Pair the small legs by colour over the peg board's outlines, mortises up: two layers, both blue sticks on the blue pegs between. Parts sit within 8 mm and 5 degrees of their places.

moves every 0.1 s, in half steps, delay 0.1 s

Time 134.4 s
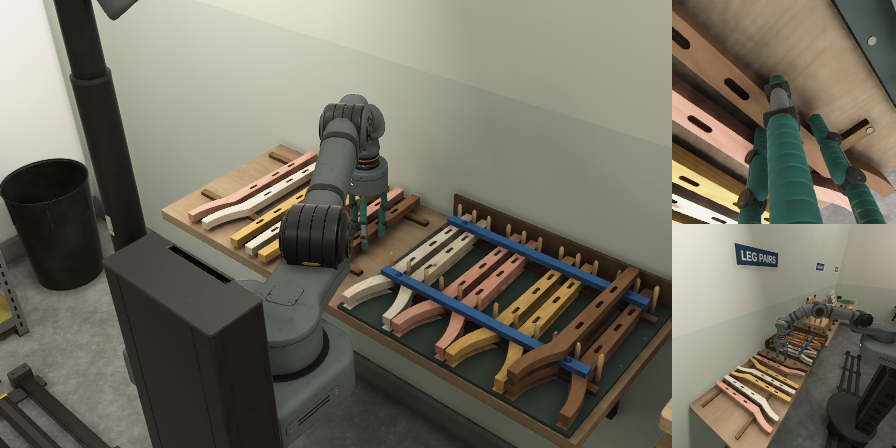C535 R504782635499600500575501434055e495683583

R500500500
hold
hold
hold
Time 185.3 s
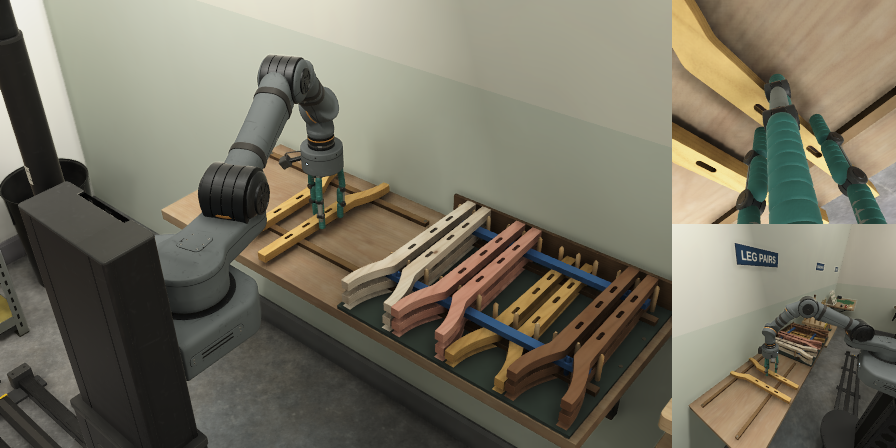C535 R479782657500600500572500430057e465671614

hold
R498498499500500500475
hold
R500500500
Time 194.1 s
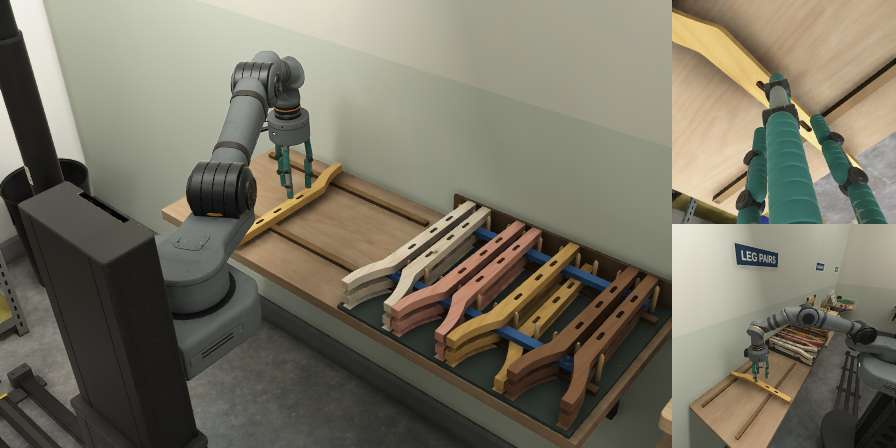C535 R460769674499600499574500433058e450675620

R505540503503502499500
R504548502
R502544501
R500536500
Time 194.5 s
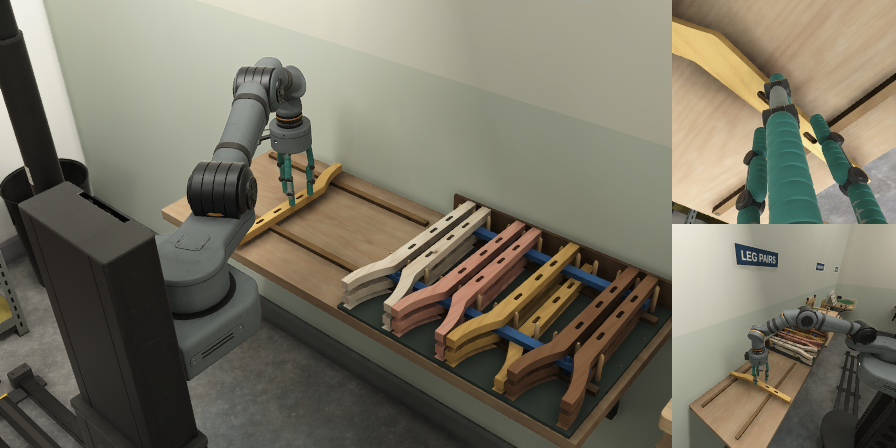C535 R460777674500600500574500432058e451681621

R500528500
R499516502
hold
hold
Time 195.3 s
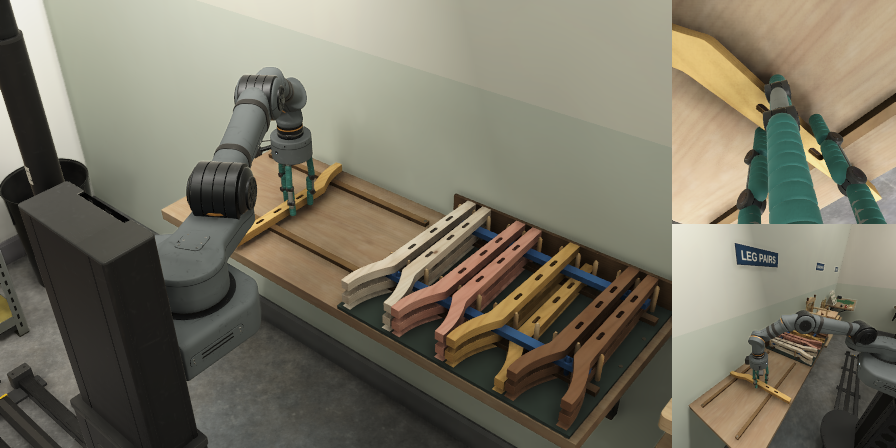C535 R460782674500600500573500432049e451683622

hold
hold
hold
hold
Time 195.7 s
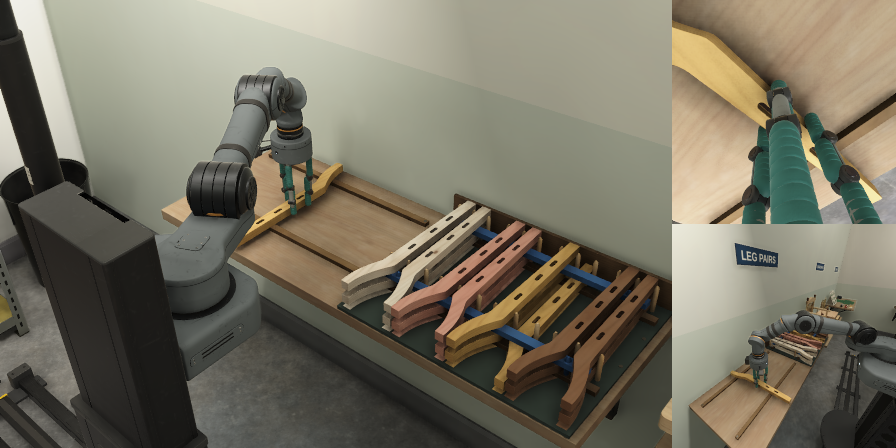C535 R460782674500600500574500432044e451683622

hold
hold
R501478498
R501454498500502500500
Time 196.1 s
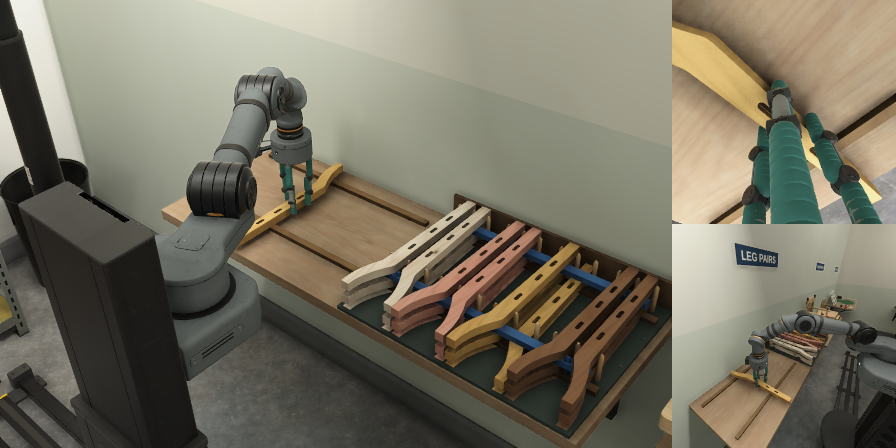C535 R460781674500600500574500432044e451682621

R508420493500506500500
R518402483500516500500
R544412460500538500500
R568438437497558501500
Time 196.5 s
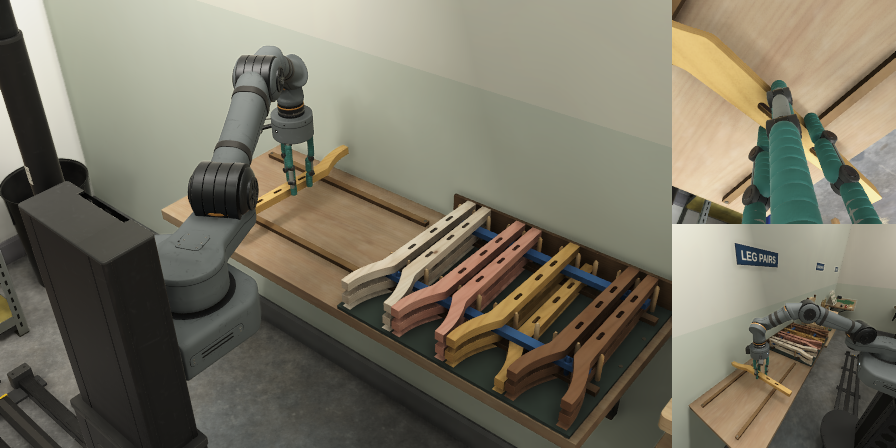C535 R465763670500600501563501422044e453666616

R585466423497572501500
R589486419499578502500
R590498417500578500500
R590500417498578499500
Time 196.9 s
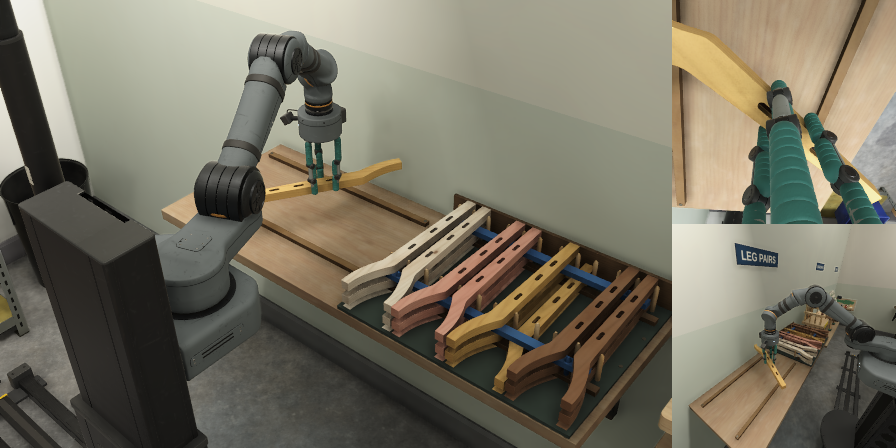C535 R484758653500600501510501401044e465654605

R590500417497578501500
R590500417497578501500
R590500417498578499500
R590500417498578499500
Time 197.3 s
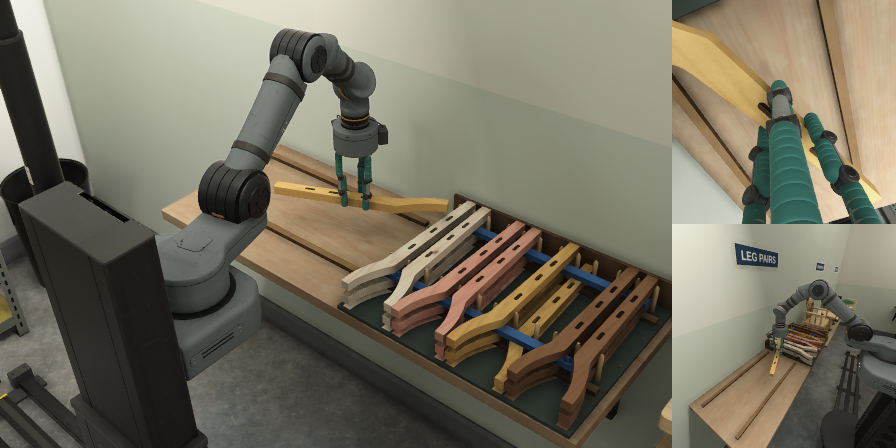C535 R504759634499600500452500412044e477650595

R588500418498578499500
R590500417498578499500
R590500417498578499500
R590500417498578499500
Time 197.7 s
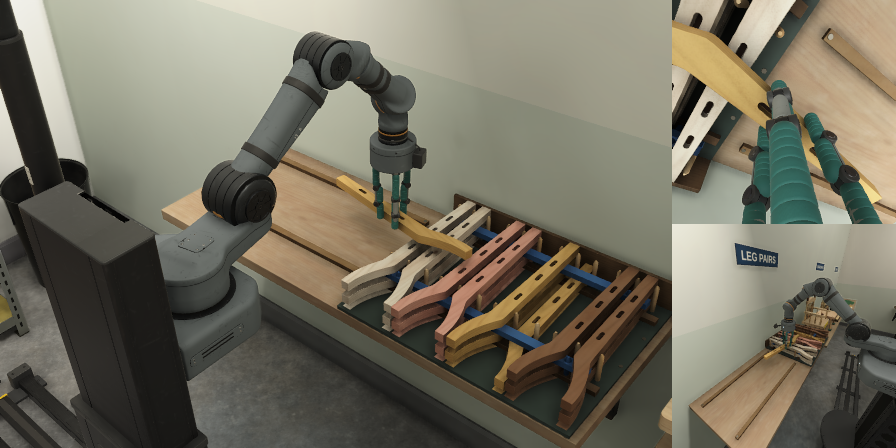C535 R524759616499600500411499455044e489650585

R589500419499578497500
R589502419499578497500
R589502419500578500500
R591500420500578500500
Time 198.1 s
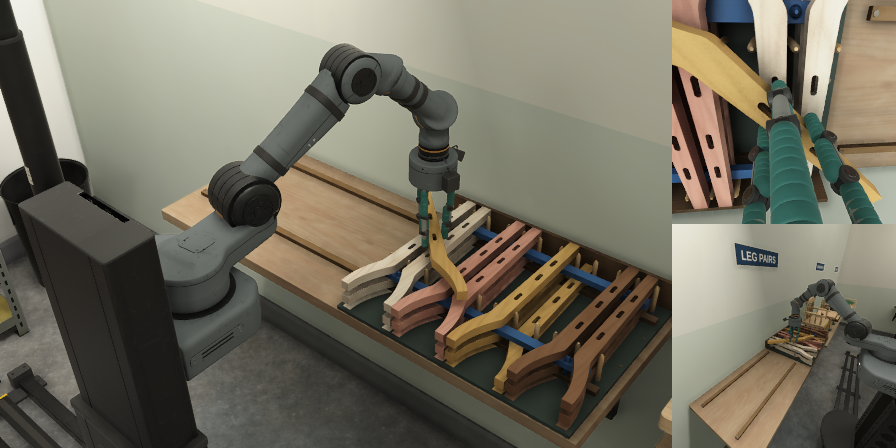C535 R543759598499600500401499513044e501653574

R589500419498576499500
R582500424499570497500
R564500441499556497500
R543500462499538497500
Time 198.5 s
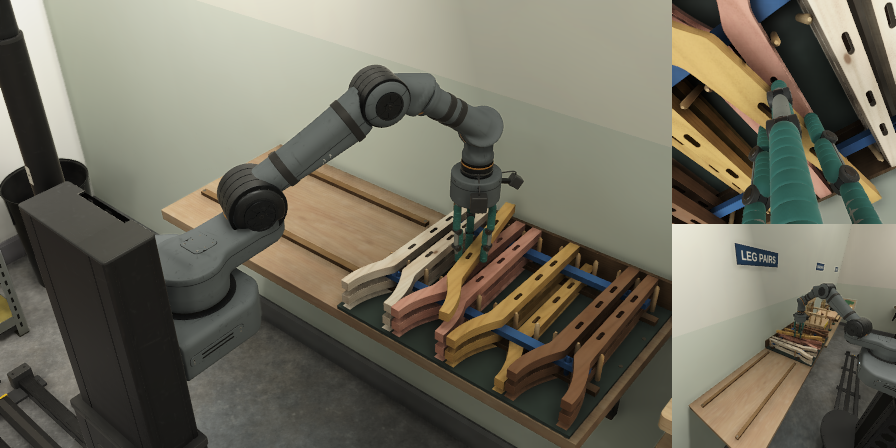C535 R561760582499600500421499561044e512660564

R521500482498518499500
hold
R499498502500500500500
R499498502
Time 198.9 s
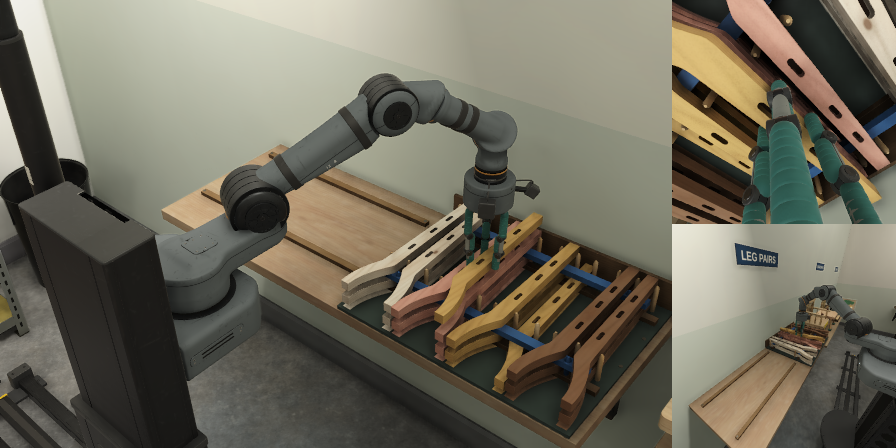C535 R564760580500600500426500568044e514661562

B500499500
B500491500
B501477500
B501461500
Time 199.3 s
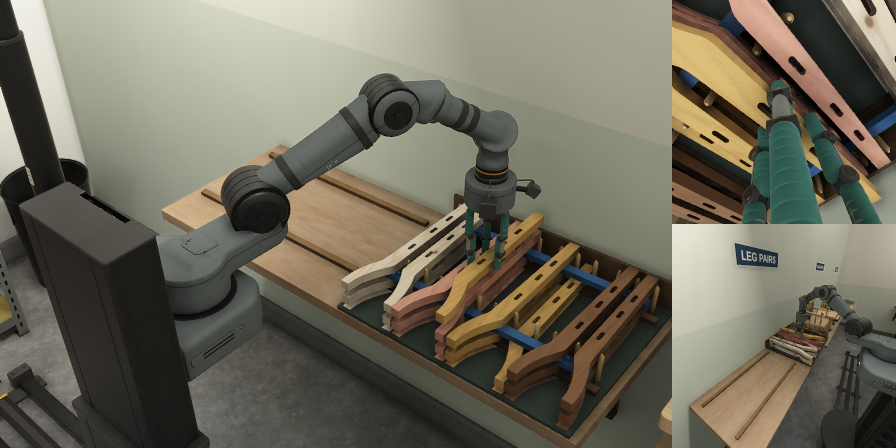C535 R566759578500600500426500568044e517661560

B500450500
B500446500
B500448500
B500456500
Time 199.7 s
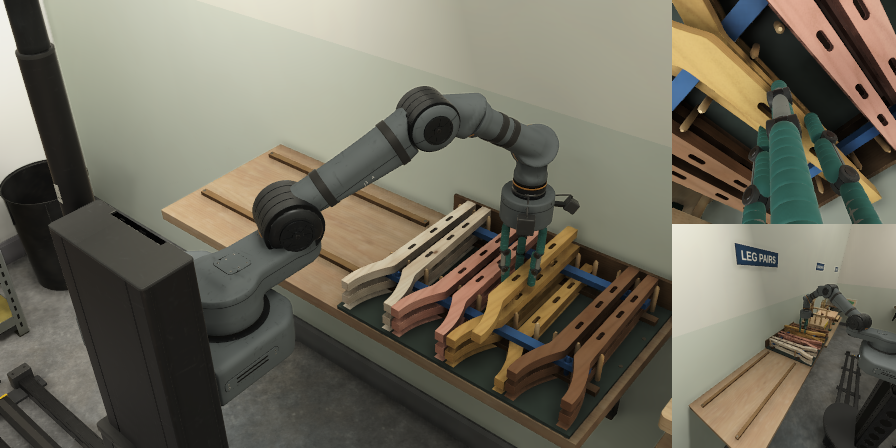C535 R583760561499600500426499568044e533661544

B501470500
B501486500
hold
hold
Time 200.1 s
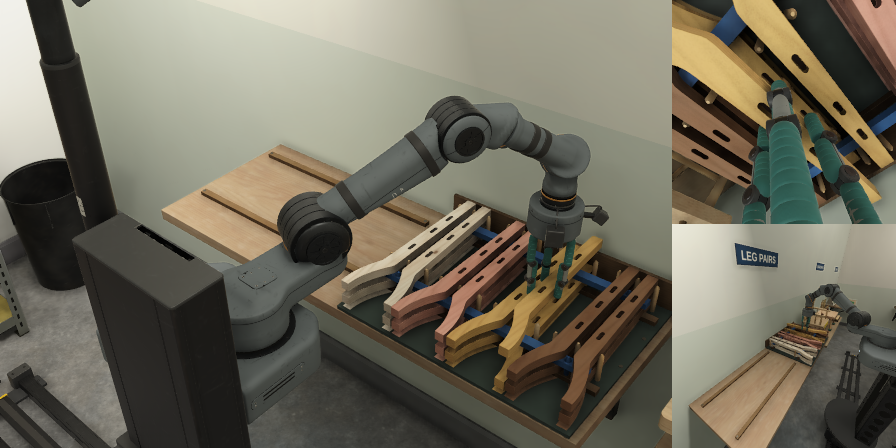C535 R590760556499600500426499568044e540661538

hold
hold
hold
hold
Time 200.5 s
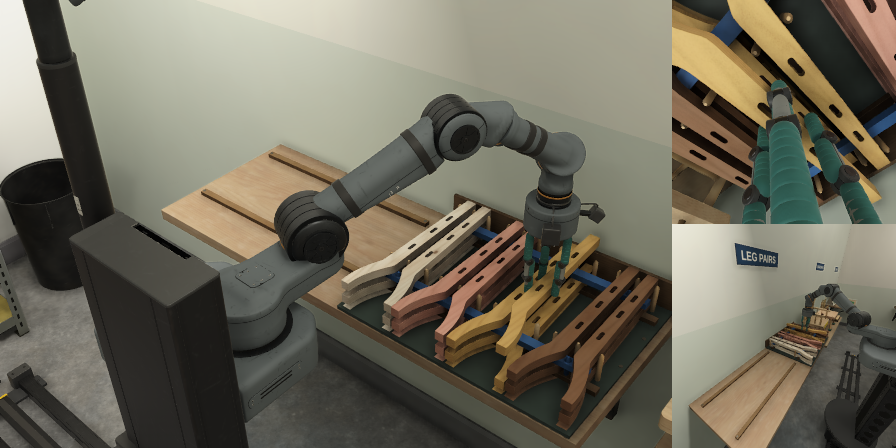C535 R589760556499600500426500568044e539661539

hold
R498516499
R499534497500498500500
R501540498
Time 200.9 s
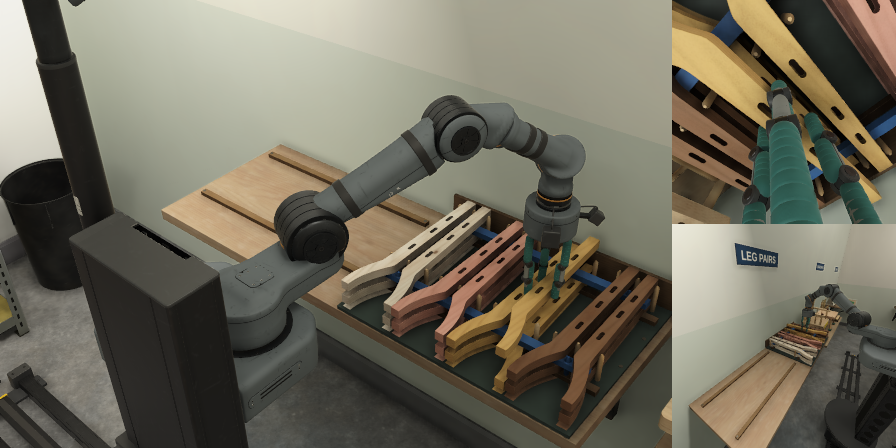C535 R589763556499600500426499567044e540663539

R500538500
R500532500
R500524500
R500512500
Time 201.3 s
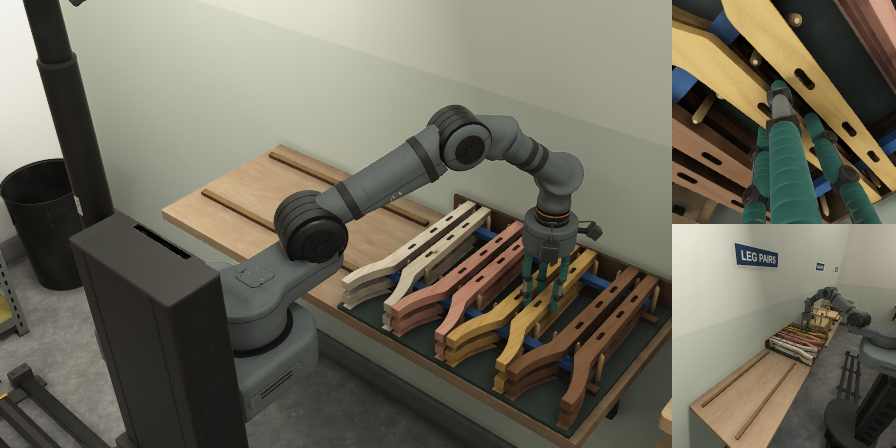C535 R589770556500600500426500567044e542667540

hold
R498500499497500501500
hold
hold
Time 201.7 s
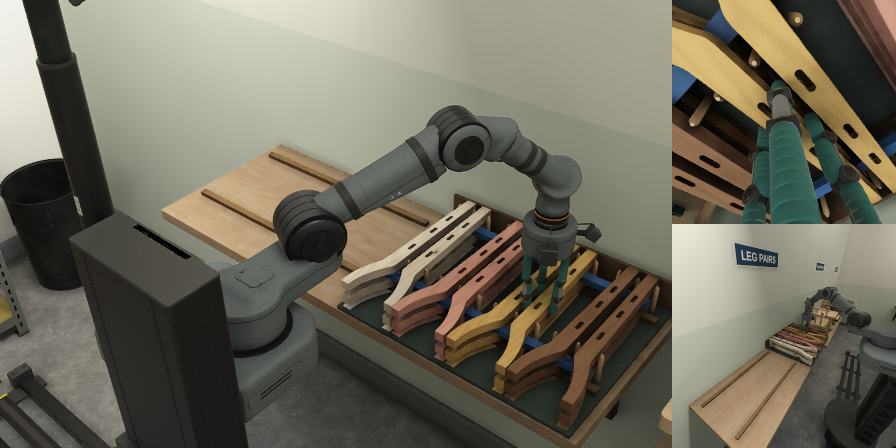C535 R589771556501600500426500567044e541667540

R498502499499500502510
R498502499499500502508
hold
hold
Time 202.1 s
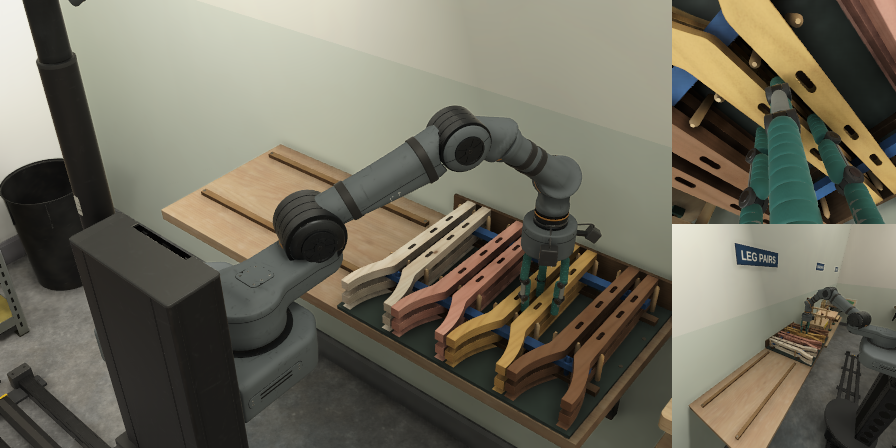C535 R589771556500600500426500567052e541667540

R500496500
R500478500
R500454500499500502500
R495422497
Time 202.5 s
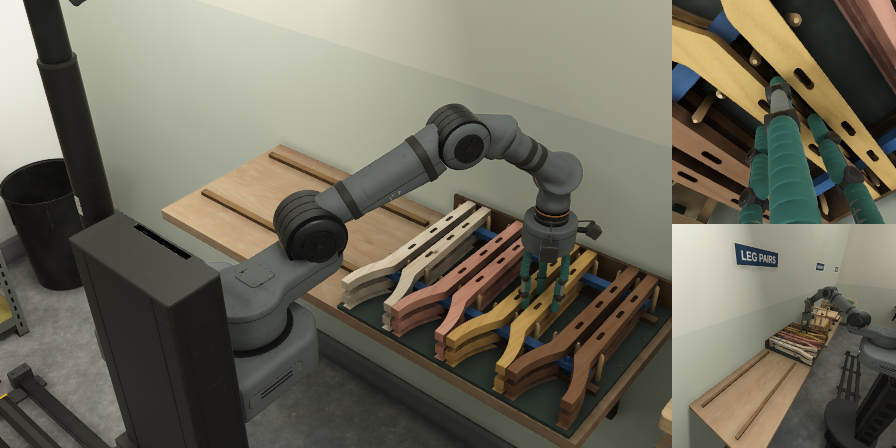C535 R589766556500600500426500567052e541664539

R484398496499500502538
R455398487
R426412481
R407436475
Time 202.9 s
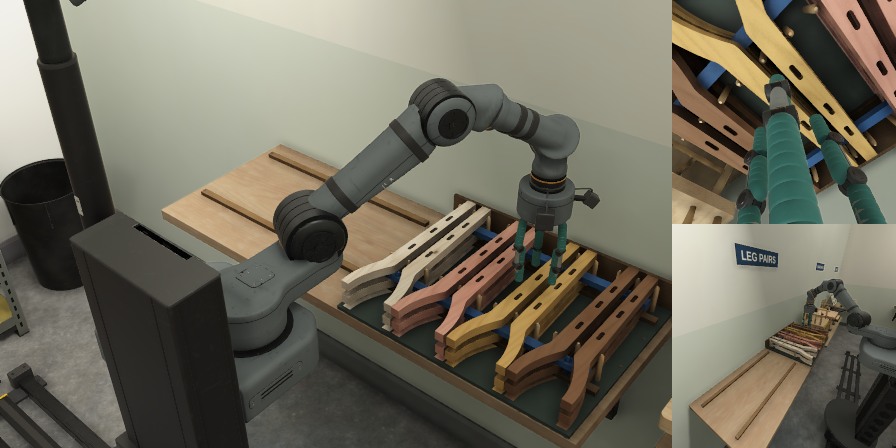C535 R580745553500600500426500567064e529648537

R397458472
R413476476
R441486484
R471494491
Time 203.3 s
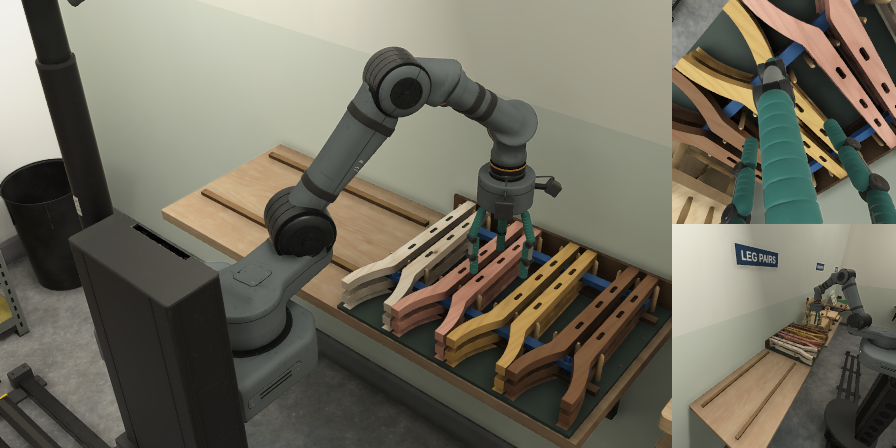C535 R563739548500600500426500567090e514636534

hold
R498502499
hold
hold
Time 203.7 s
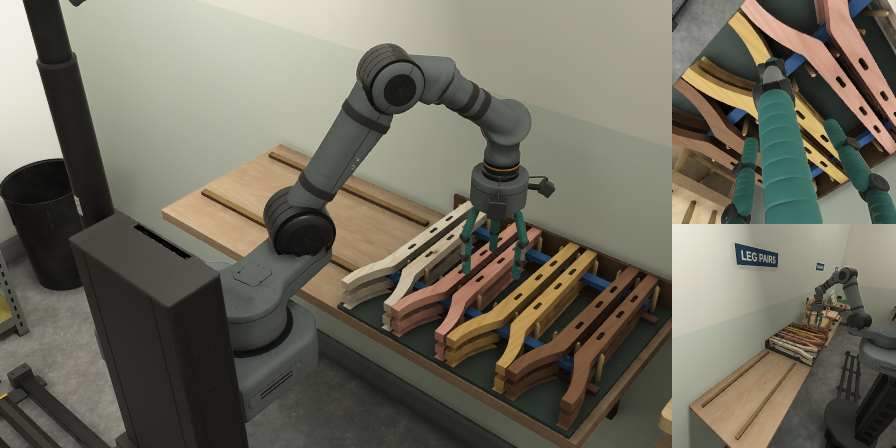C535 R561739548499600499426500567090e513636534

hold
hold
hold
hold
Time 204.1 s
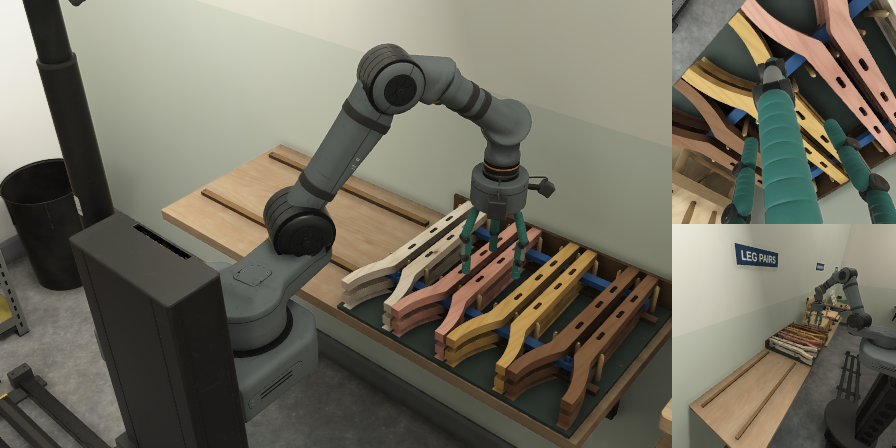C535 R561739548499600499426500567090e513636534

hold
hold
hold
hold
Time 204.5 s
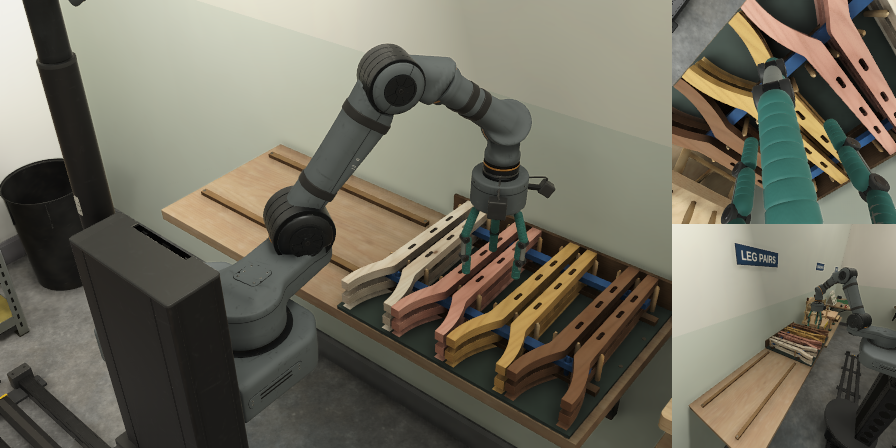C535 R561739548499600499426500567090e513636534

done
